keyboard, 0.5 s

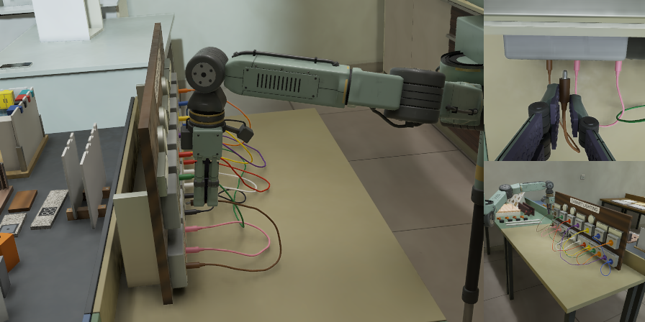R -106 540 1062, -11 99 -1, -11 0 99, 11. Base. Camera 723, -3 41 91, 100 7 0

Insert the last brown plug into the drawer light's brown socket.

> a12 s2 x11
